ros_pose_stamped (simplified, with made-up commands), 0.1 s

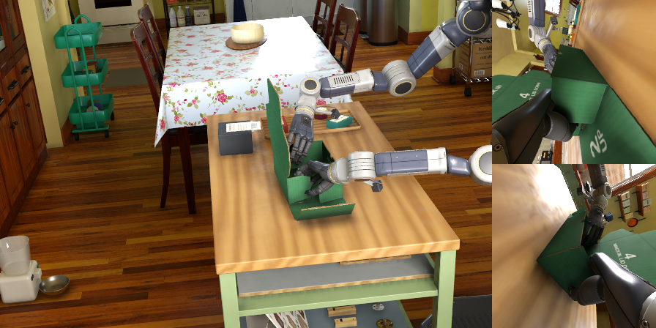R 648 -94 31, 44 19 -88, -11 98 16, 5, tips 12 40 124, 21 59 124, 4 61 124, -12 84 121, -30 82 110. L 640 135 25, 65 -13 -75, -7 97 -23, 0, tips 20 -54 115, 22 -66 125, 4 -70 125, -12 -71 122, -28 -73 109. Base. Camera 778 1797 866, 1 -91 -40, -100 2 -7
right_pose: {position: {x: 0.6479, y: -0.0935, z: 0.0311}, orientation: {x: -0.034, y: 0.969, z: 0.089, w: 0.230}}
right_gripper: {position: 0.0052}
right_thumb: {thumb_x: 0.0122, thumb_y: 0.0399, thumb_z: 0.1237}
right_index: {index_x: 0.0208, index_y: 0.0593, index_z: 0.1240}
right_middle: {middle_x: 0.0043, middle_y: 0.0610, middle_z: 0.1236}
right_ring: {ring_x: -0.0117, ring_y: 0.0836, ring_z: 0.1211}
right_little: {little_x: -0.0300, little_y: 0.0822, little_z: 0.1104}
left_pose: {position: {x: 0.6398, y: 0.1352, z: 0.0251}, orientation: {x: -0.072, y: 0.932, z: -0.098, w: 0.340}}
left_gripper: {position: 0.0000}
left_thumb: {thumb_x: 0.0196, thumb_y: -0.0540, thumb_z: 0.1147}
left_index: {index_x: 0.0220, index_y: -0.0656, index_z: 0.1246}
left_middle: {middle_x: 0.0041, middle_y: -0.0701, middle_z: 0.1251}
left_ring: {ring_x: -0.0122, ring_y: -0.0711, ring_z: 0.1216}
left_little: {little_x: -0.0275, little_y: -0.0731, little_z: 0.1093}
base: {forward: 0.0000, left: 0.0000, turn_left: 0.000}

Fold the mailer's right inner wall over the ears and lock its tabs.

right_pose: {position: {x: 0.6482, y: -0.0940, z: 0.0271}, orientation: {x: -0.035, y: 0.969, z: 0.087, w: 0.228}}
right_gripper: {position: 0.0000}
right_thumb: {thumb_x: 0.0164, thumb_y: 0.0545, thumb_z: 0.1177}
right_index: {index_x: 0.0207, index_y: 0.0501, index_z: 0.1206}
right_middle: {middle_x: 0.0044, middle_y: 0.0622, middle_z: 0.1224}
right_ring: {ring_x: -0.0117, ring_y: 0.0840, ring_z: 0.1211}
right_little: {little_x: -0.0286, little_y: 0.0843, little_z: 0.1099}
left_pose: {position: {x: 0.6400, y: 0.1341, z: 0.0211}, orientation: {x: -0.070, y: 0.932, z: -0.097, w: 0.341}}
left_thumb: {thumb_x: 0.0197, thumb_y: -0.0562, thumb_z: 0.1137}
left_index: {index_x: 0.0217, index_y: -0.0594, index_z: 0.1228}
left_ring: {ring_x: -0.0122, ring_y: -0.0709, ring_z: 0.1215}
left_little: {little_x: -0.0273, little_y: -0.0736, little_z: 0.1093}
